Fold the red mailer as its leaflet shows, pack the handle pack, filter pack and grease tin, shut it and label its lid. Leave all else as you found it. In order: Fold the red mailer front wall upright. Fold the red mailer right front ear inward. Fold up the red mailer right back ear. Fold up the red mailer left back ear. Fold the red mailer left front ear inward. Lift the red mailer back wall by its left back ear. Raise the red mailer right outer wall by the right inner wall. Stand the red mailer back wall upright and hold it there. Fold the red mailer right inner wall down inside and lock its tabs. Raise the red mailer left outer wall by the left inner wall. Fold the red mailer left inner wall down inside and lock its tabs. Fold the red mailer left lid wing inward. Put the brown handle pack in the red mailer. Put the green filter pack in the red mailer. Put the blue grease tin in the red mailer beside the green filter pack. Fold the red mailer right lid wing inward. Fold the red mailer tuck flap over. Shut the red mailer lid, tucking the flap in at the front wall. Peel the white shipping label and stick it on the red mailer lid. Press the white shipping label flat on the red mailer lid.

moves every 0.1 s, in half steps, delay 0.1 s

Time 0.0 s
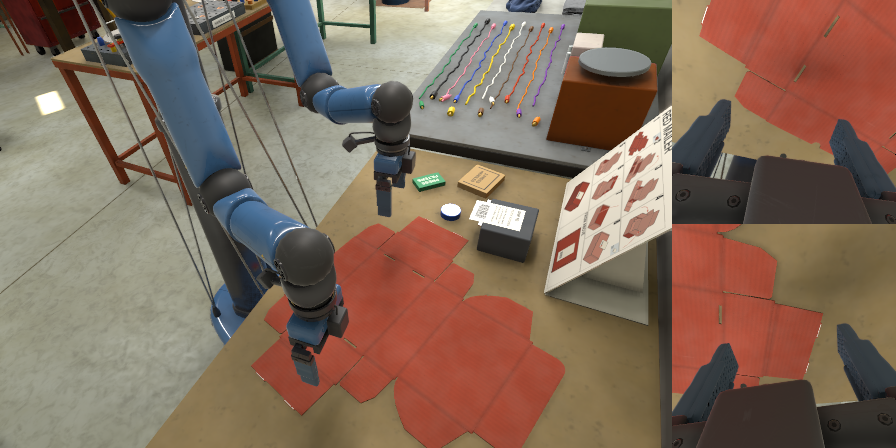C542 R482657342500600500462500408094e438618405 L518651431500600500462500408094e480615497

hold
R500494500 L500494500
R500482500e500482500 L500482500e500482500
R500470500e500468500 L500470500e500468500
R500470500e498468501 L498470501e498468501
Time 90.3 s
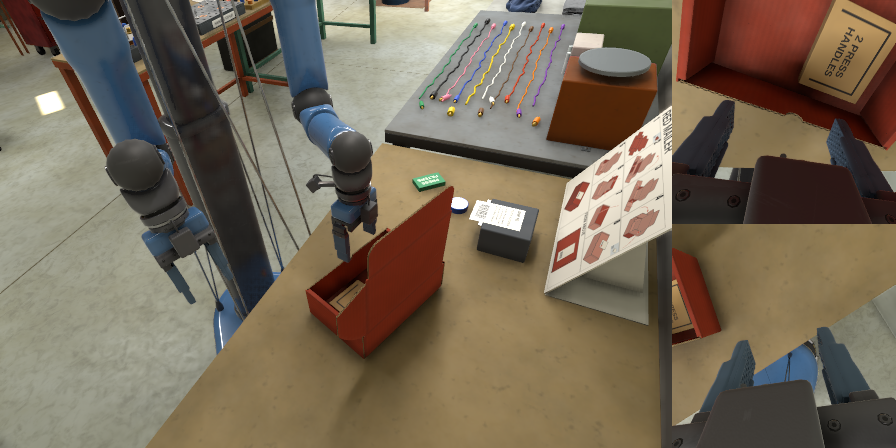C542 R435636363525594477421506439060e389618440 L498663413500600499443499418088e475618488

L520504592500476500500
L533506588500476500497
L547510584502476499500
L553512579502476499497
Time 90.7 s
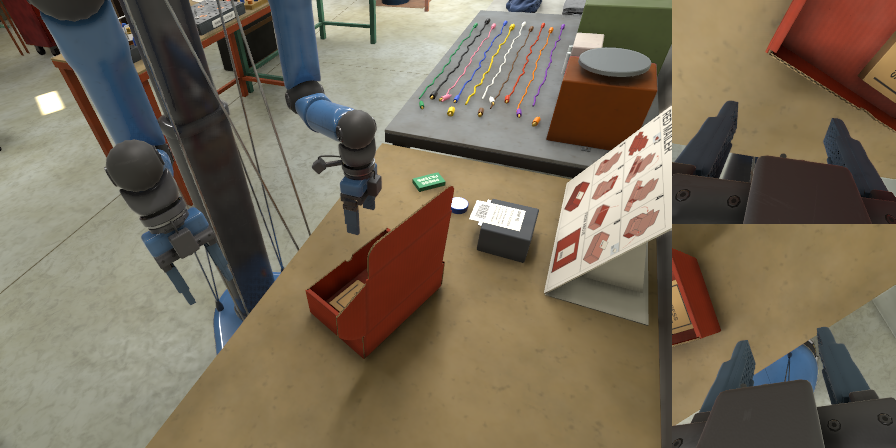C542 R435636362525594477421506439060e389618440 L502664433500600499459499409082e469619505

L558512575500476500500
L560512574502476499497
L560510576502478499500
L560510576502478499497
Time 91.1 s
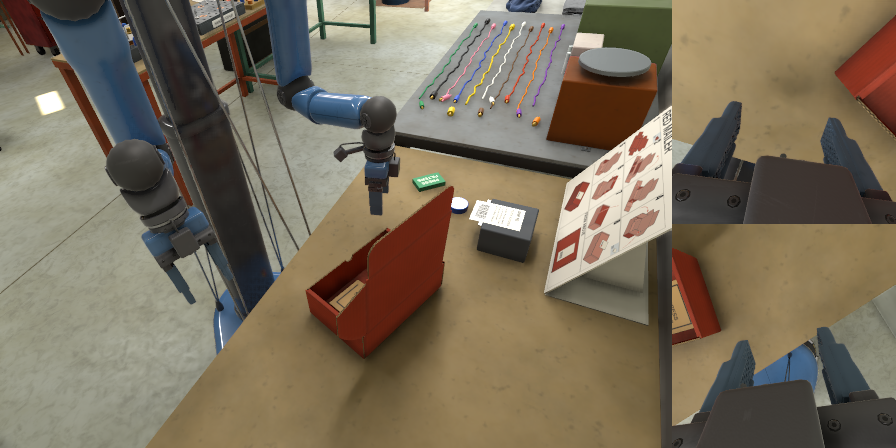C542 R435636362525594477421506439060e389617440 L514666450499600499477499403076e463619511

L560512576502476499500
L559512577502476499497
L560512576502478499500
L560512576502478499497
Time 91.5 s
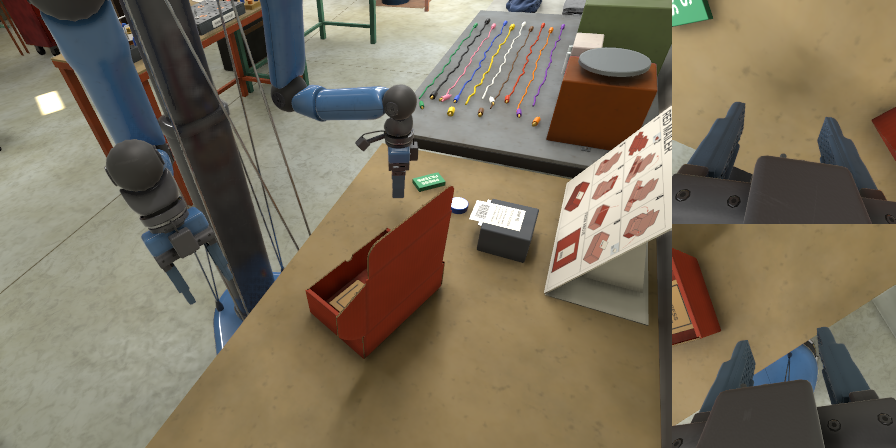C542 R435636362525594477421506439060e389617440 L527669467499600499495499400070e459618509

L560512576501476497500
L563516572501476497497
L565520572502476499500
L566528569502478499500
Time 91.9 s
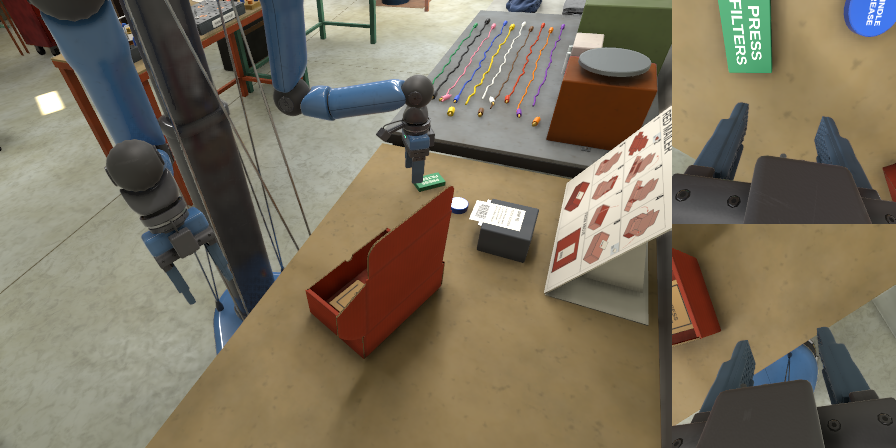C542 R435636362525594477421506439060e389617440 L539672484500600499513499401064e462619504

L562532560502480499500
L540520535502486499500
L516506510
L503500501
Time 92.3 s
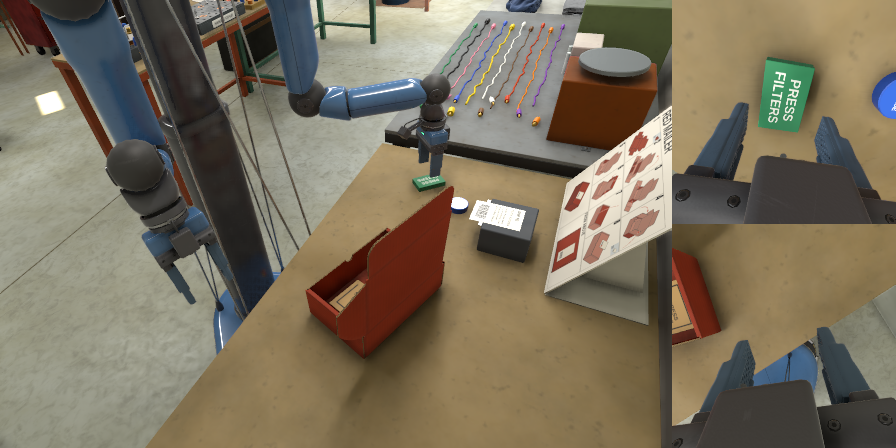C542 R435636362525594477421506439060e389617440 L551677496500600499527499404064e471619502

hold
hold
hold
L500524500
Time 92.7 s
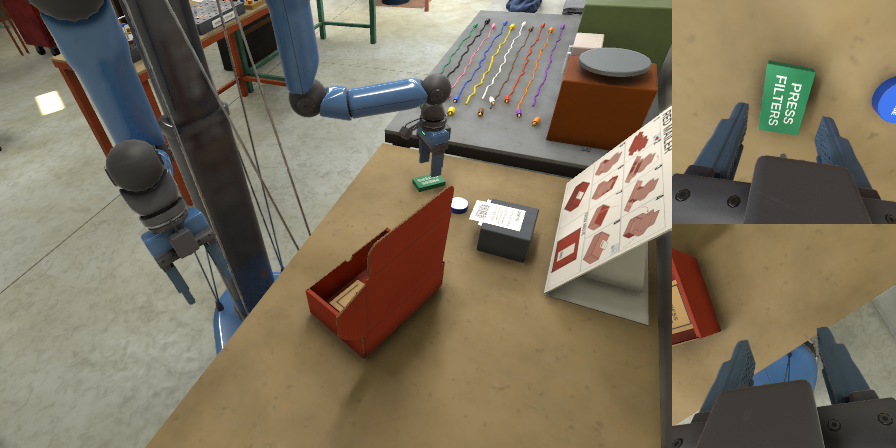C542 R435636362525594477421506439060e389617440 L551677496500600500528500404064e472619502

L499546498
L499550498
L499544498
L500532500
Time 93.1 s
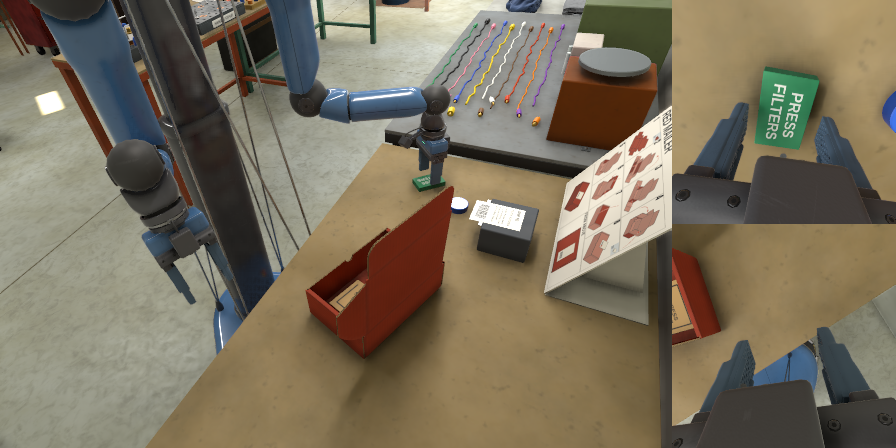C542 R435636362525594477421506439060e389618440 L551685496500600500528500404064e472619502

L500520500
hold
L500502500
L500500500500500500497
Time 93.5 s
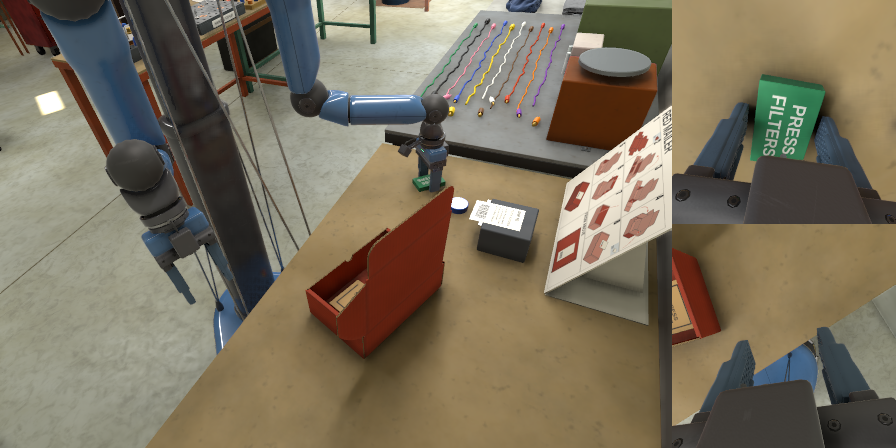C542 R435636362525594477421506439060e389617440 L551690496500600500528500404064e472619502

L500500500500500500496
hold
L500498500500500500497
hold
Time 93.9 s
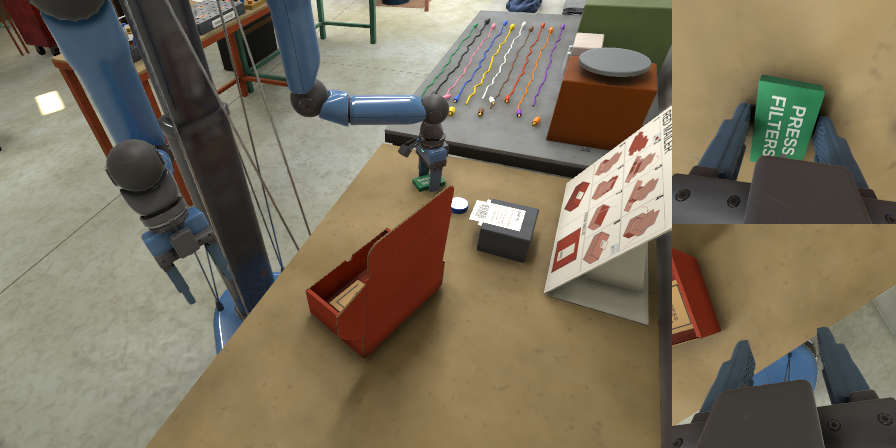C542 R435636362525594477421506439060e389617440 L551691496500600500528500404057e472619502

L500500500500500500497
L500500500
L500500500500500500497
hold
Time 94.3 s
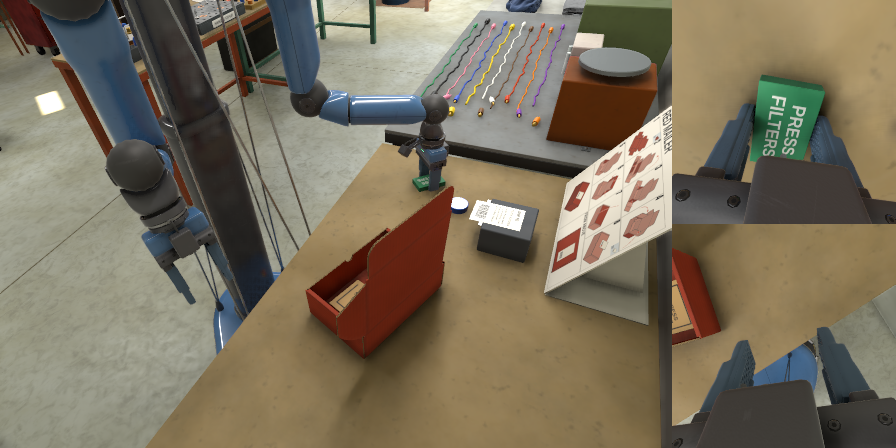C542 R435636362525594477421506439060e389617440 L551690496500600500528500404051e472619502

L500498500500500500497
hold
L500500500
hold
hold
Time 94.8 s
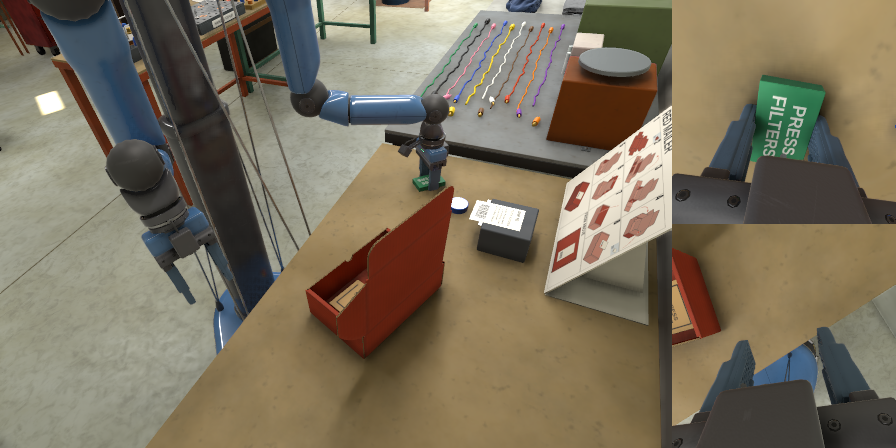C542 R435636362525594477421506439060e389617440 L551690496500600500528500404049e472619502

hold
hold
hold
L500498500
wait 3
L500476500
L496452495500502500500
L478446470500512500500
L460450441501520502500
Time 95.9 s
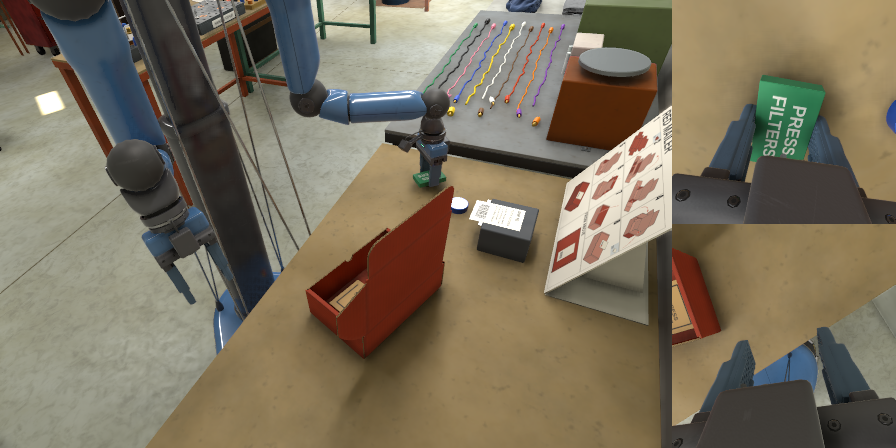C542 R435636362525594477421506439060e389617440 L551685496500600500527500404049e471619502

L453450429501524502500
L453452429500526500500
L455452428500526500500
L454456427498524501500
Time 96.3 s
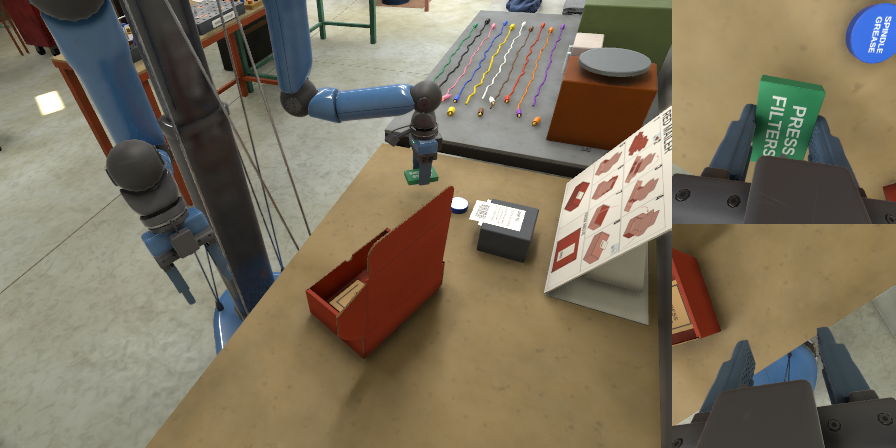C542 R435636362525594477421506439060e389617440 L542674481500600500510500400049e465619503

L452462423498526501500
L451470421498526501500
L450480417500526500500
L449488416501526502500
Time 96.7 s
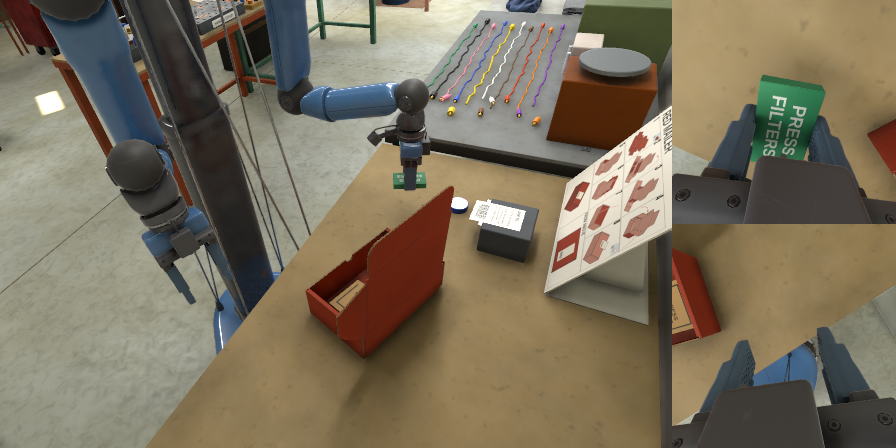C542 R435636362525594477421506439060e389617440 L531665465500600500490500400049e464619506

L449494416499524503500
L451494415498524501500
L450494413498526501500
L450494413498526501500
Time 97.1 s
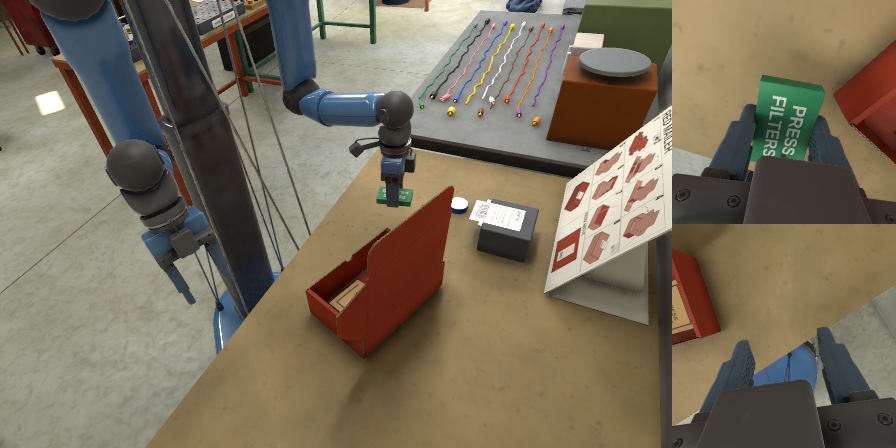C542 R435636362525594477421506439060e389617440 L520663446500600501472501404049e468619505

L451494415498524501500
L454494413498526501500
L465496408501528502500
L481500405501528502500
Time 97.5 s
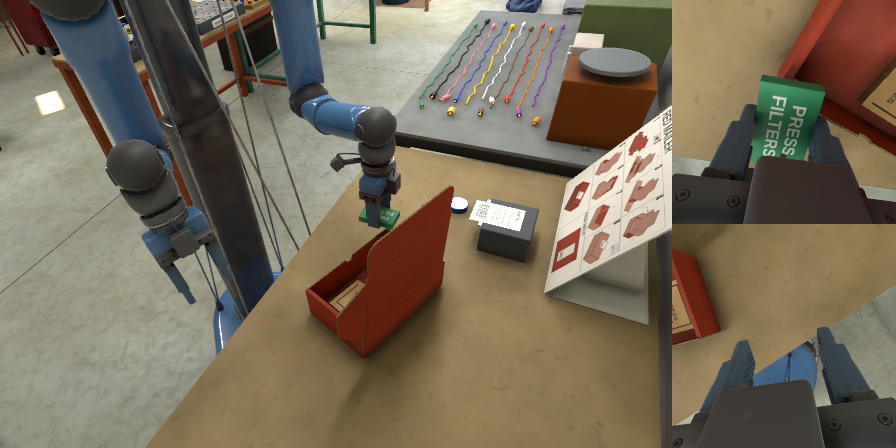C542 R435636362525594477421506439060e389617440 L510662427501600500453500412049e473619497

L514504410498528501500
L544508417498528501500
L560510423498526501500
L559510432498524501500
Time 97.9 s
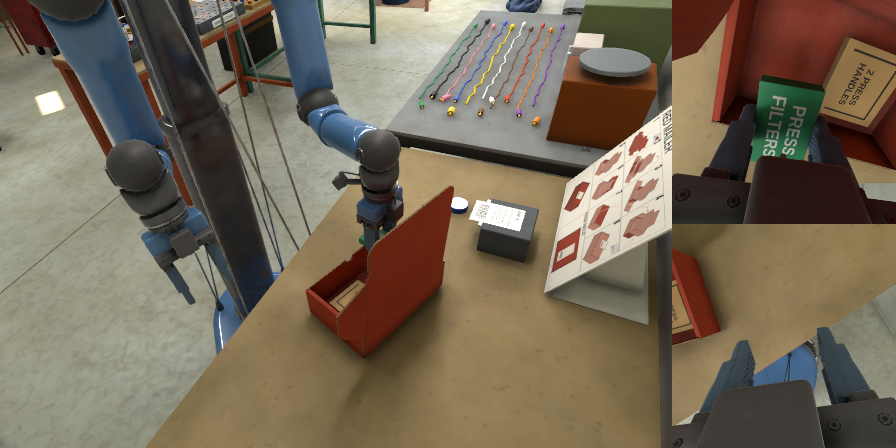C542 R435636362525594477421506439060e389617440 L512663408500600501435500424049e480616480

L539504460500514500500
L514500487499504498500
hold
hold
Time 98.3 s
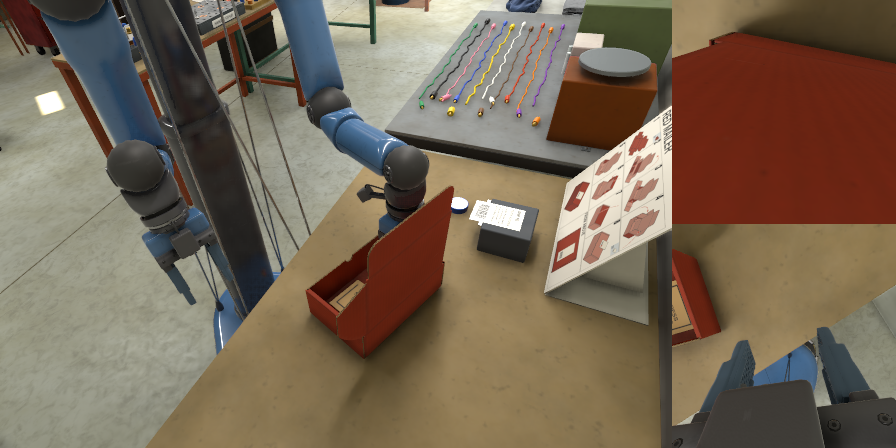C542 R435636362525594477421506439060e389617440 L521664398500600501427500432049e486612470

hold
hold
L500538500
L498576501
